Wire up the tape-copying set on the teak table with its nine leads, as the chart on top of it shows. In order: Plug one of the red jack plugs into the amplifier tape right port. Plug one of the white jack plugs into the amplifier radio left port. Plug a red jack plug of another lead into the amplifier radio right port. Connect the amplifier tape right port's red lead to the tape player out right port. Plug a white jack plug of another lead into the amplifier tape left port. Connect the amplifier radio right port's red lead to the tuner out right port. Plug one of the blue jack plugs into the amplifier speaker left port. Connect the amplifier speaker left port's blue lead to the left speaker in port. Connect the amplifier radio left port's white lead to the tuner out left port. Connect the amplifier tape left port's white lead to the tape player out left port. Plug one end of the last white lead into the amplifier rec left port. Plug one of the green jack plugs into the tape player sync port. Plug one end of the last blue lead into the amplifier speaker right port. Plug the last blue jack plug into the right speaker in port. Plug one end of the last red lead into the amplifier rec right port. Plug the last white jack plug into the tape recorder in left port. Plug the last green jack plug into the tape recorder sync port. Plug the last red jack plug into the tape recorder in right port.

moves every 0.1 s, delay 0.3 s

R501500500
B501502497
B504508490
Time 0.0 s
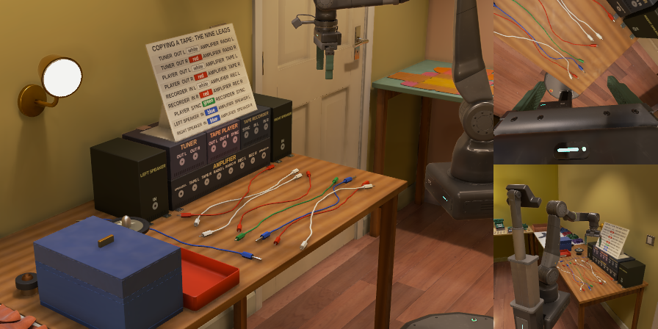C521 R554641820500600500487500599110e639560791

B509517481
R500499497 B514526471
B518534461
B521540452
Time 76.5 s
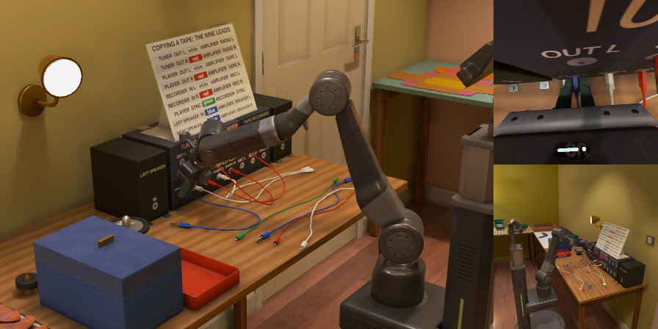C521 R450721778461587531561500579013e549630729

hold
R501498500
R505490496500499500500
R509483491500497500500
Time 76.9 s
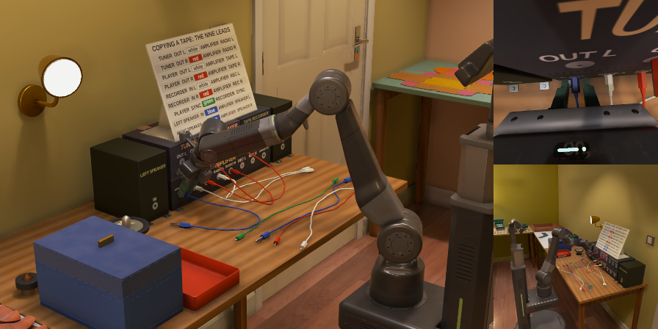C521 R449720779460587530561500579023e549630729

R512486477500491500500
R512495463500485500500
R512502455500482500500
R511507452500482500500
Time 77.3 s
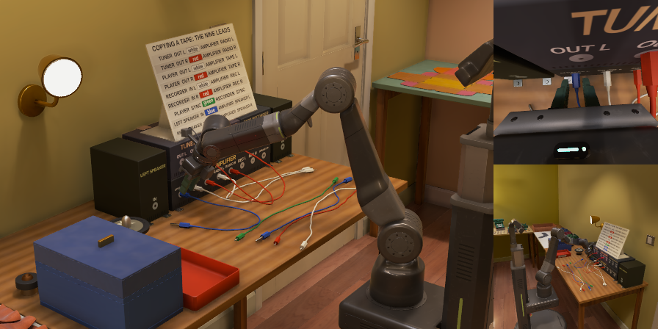C521 R452716776459587529558500581023e553628728

R507507452500482500500
R502506455500483500500
R498509469500486500500
R495513484499490500500
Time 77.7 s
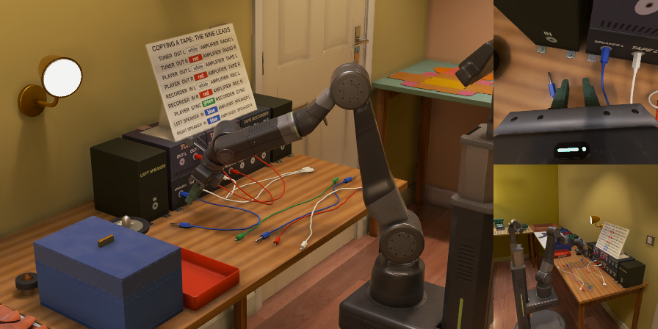C521 R456718756453587518535500594023e561625723

R496510494499495500500
hold
R501499500
hold
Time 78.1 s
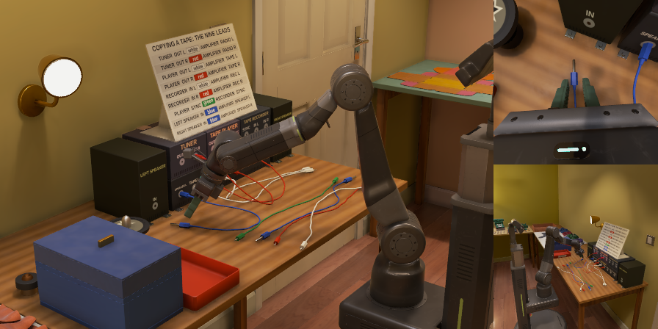C521 R455722745451587510519500598023e561624720

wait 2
R498507500500502500500
R496514500500504500500
R495518500500505500500
R495515501500504500500
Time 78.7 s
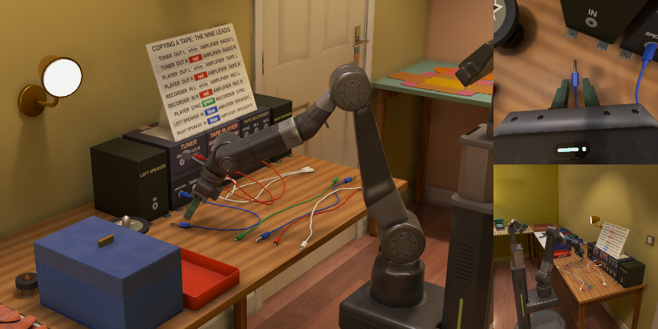C521 R454723745451587509518500598023e560625720

R497509501
R500503500500501501500
hold
R501498500500500500477
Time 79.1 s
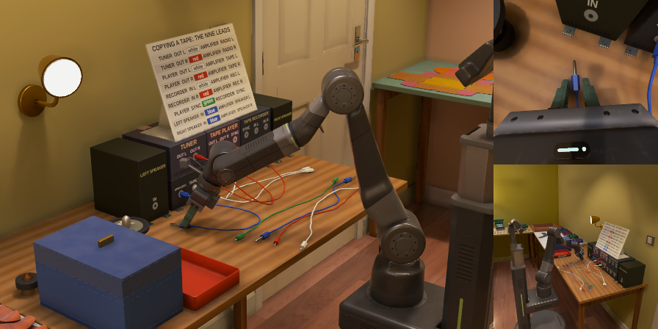C521 R452728745452587511523500597023e555627720

hold
hold
hold
R502498500
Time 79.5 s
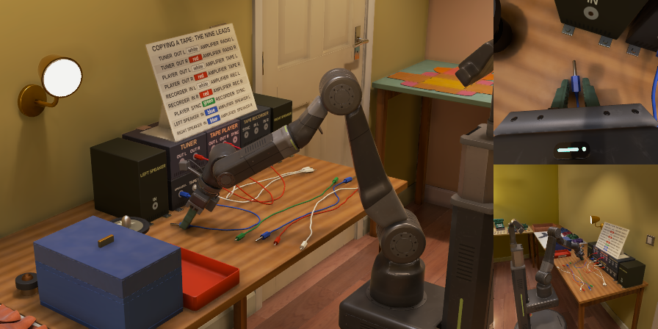C521 R452730745451587512524500597023e554627720

R503492500500502500500
R503484500500504500500
R502482500500508500500
R500484500500512500500
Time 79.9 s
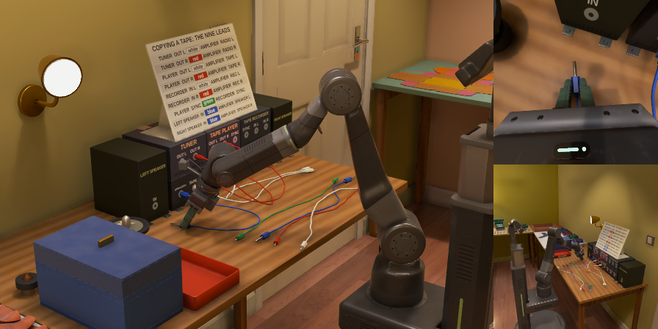C521 R452730745452587512524500597013e554627720

R496484501500515501500
R492484503500516501500
R484490507500515500500
R477495510500514500500
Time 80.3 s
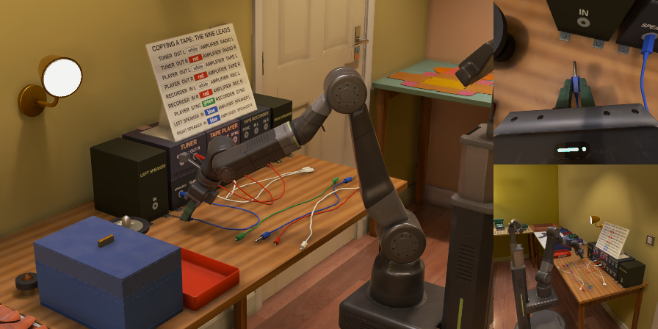C521 R452724745454587517535500594013e557626719

R479502511500511500500
R487504509500507500500
R495503505500504501500
hold
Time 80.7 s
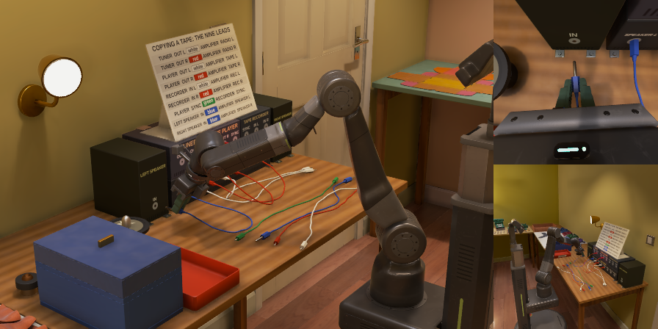C521 R445719747458587527555500584013e552628718

hold
R496498503500500499500
R492498506499500498500
R491499508499500498500
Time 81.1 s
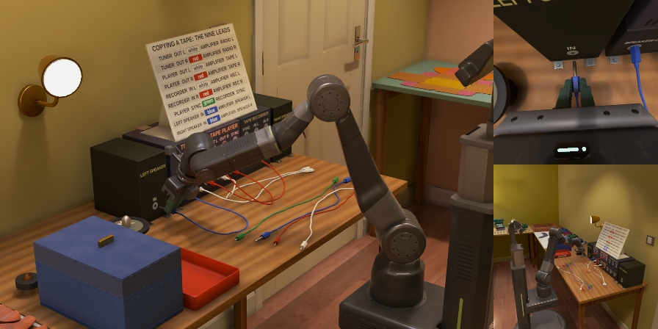C521 R442721750460587530561500579013e547631718

R491499508
R490499509
R488499511
R488499510501500501500
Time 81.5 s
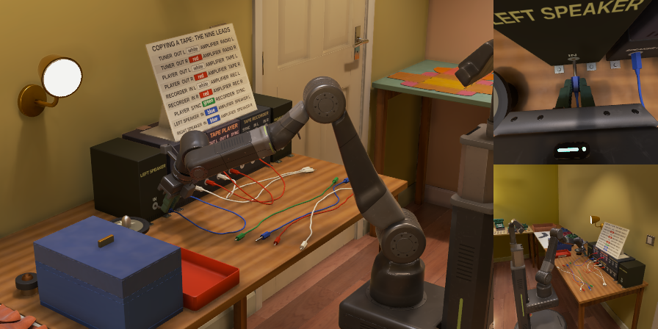C521 R439721752462588529561500579013e544632719

R488499510502500503500
R487498511502500504500
R485498512502499505500
R489498509
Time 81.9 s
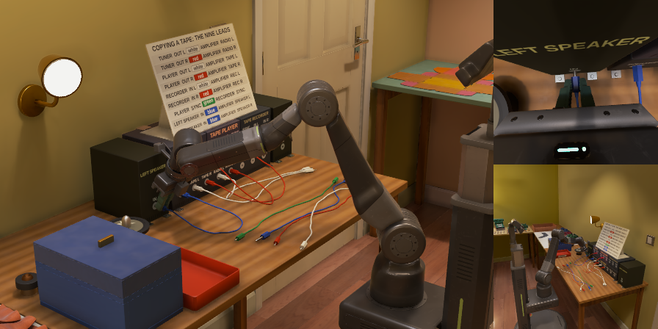C521 R435721755463588529561499579013e540635720

hold
hold
R496498504501500502500
R500498501500499500510
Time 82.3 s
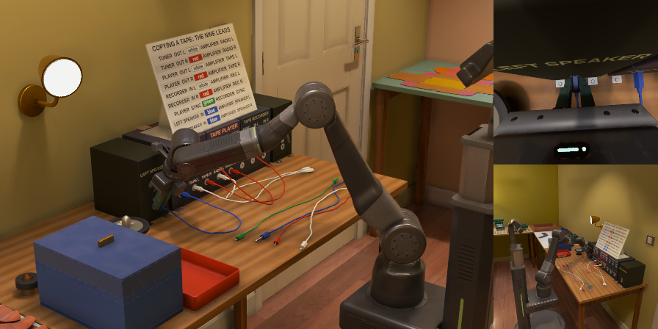C521 R433721756462588529561500579013e538636721

R501498501500499500508
hold
hold
hold
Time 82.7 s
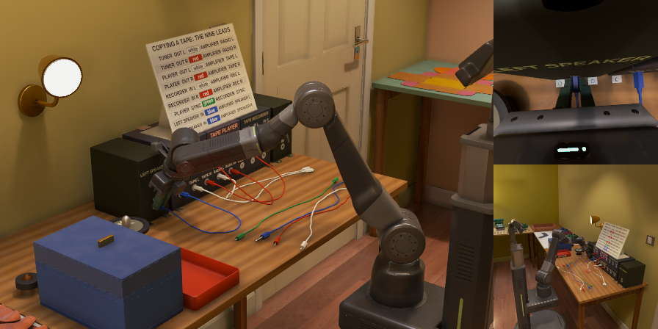C521 R433721756463588529561500580013e538636721

hold
R502497498
R506490497500502501500
R512481496500504501500
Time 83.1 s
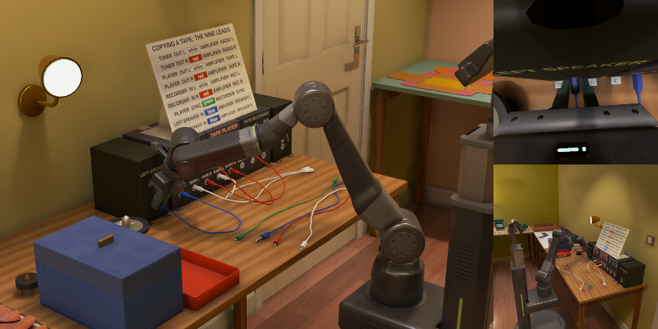C521 R432721757462588529561500580021e539636721

R524473498500509500500
R537471501500515500500
R545472506500519500500
R549475511500519500500
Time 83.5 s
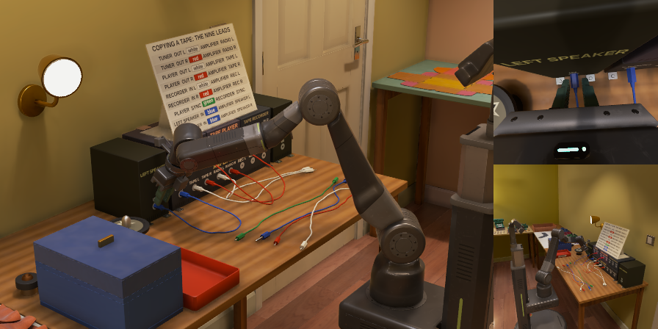C521 R436715755463588531564500577021e542634721

R550479515501519500500
R550481518501520500500
R549484521500520499500
R549487524500519499500
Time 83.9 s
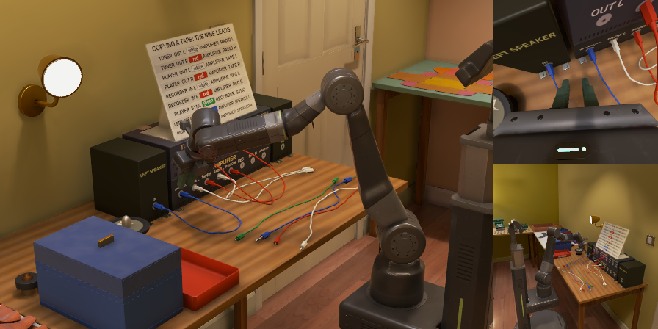C521 R452705758470588538580501560021e556627719

R549490526500519499500
R548491528500520500500
R546493531500520500500
R544495533500519500500
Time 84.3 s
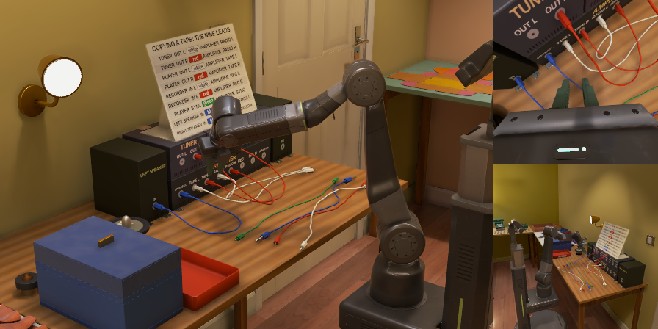C521 R475698767484587546595500532021e569622721

R543498534501519499500
R542499535501519499500
R540502537500519500500
R539504539500520500500
